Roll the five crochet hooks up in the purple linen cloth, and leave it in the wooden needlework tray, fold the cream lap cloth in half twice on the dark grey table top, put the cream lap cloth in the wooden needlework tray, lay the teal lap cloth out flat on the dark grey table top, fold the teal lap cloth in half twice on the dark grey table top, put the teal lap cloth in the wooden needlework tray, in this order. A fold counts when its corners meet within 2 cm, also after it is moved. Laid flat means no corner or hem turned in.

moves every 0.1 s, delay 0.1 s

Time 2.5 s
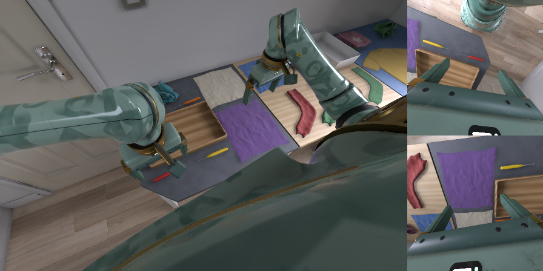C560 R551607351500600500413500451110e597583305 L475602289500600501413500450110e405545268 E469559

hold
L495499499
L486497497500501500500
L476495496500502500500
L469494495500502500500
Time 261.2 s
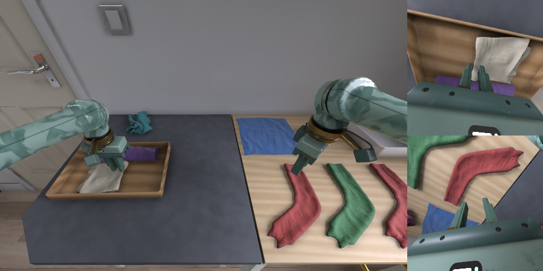C542 R568595317499600500422500438035e622550270 L429613335500600500400500505015e383558279 E500542

L470495501501508500500
L469496501500507500500
L470495502500507500500
L471495502500508500500
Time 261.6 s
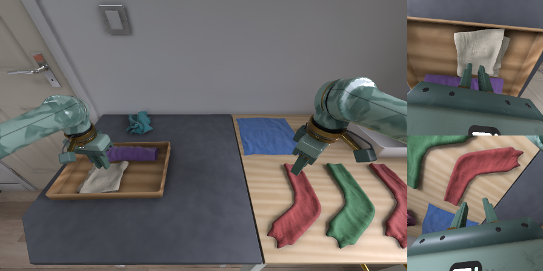C542 R568595317499600500422500438035e622550270 L417611336500600500401500515015e379557274 E500542

L472496501500507500500
L476497501500506501500
L482497500500505501500
L491498500
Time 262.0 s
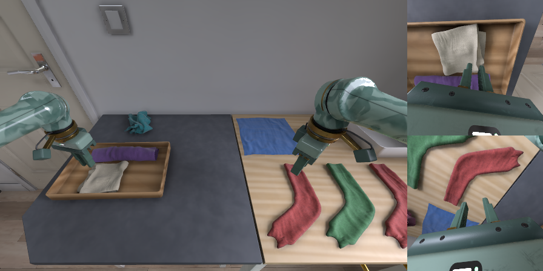C542 R568595317500600500422500438035e622550270 L405609337500600500403500526015e376556270 E500542

hold
hold
hold
L499500500501504500500
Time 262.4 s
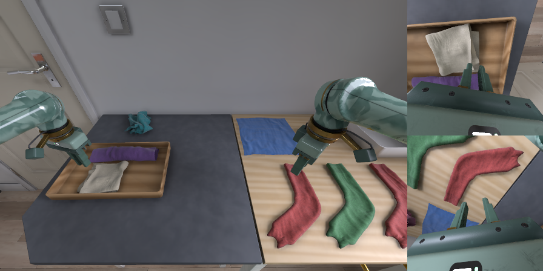C542 R568595317500600500422500438035e622550270 L403609337500600500404500528015e375555270 E500542

L499500500501509500504
L499500500500512500500
L499500501500515500505
L498500501500517500500
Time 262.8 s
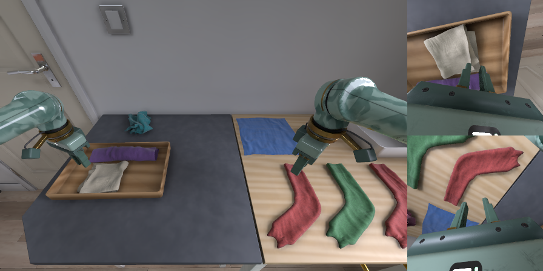C542 R568595317500600500422500438035e622550270 L402609338500600500409500541021e375556270 E500542

L498500501500517500500
L499501501500517500500
L499501501500517500505
L498501501500517500500
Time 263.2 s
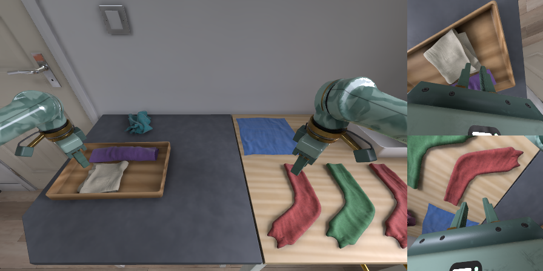C542 R568595317500600500422500438035e622550270 L402610338500600500422500563027e376557270 E500542

L498500501501517500500
L499501500501517500500
L499502500500517500500
L499502500500518500500
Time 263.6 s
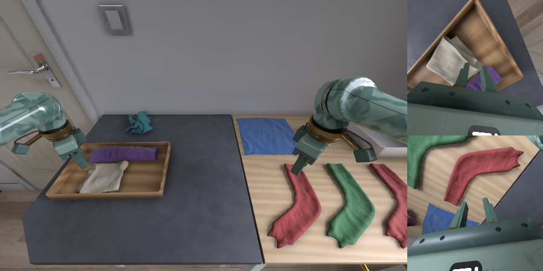C542 R568595317500600500422500438035e622550270 L401610339500600500444500583026e376558270 E500542

L500502500500517501503
L500503499500517501500
L501504499500517500500
L501504499500517500500
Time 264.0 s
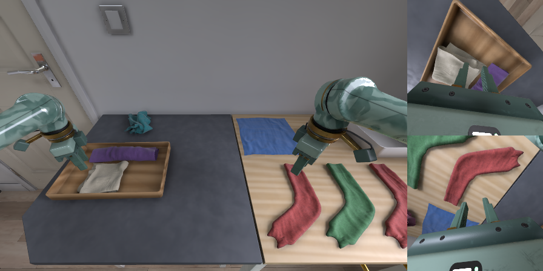C542 R568595317500600500422500438035e622550270 L401612339500600500464500593029e377559270 E500542

L500504500501517500500
L500504500501517500500
L500504499500516500500
L501503499500513500500
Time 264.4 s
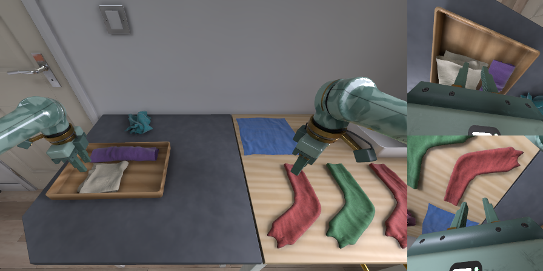C542 R568595317500600500422500438035e622550270 L401614339500600501489499599029e377561270 E500542

L501502499500510500500
L501500499500506500500
L500500500
hold
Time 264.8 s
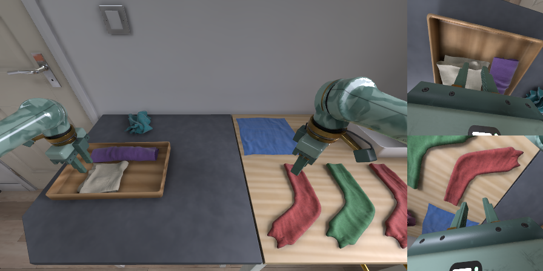C542 R568595317500600500422500438035e622550270 L401614339500600500502500600029e377562270 E500542

hold
L500502499
L500505499500500500504
L499509500
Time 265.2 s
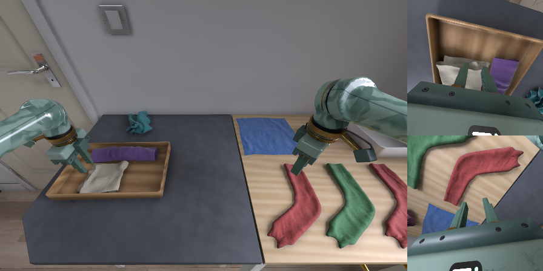C542 R568595317500600500422500438035e622550270 L401615339500600500502500600029e377562270 E500542

L499510500
L500509500500499500500
L500507500
hold
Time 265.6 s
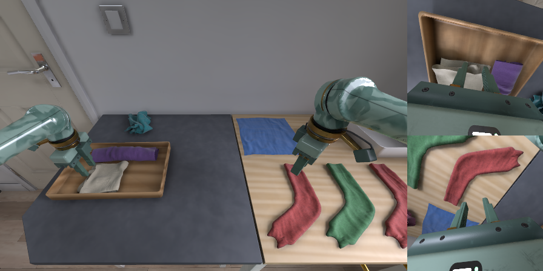C542 R568595317500600500422500438035e622550270 L401620339500600500501500600033e378564270 E500542

hold
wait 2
L500500499
L500501499
L500502499
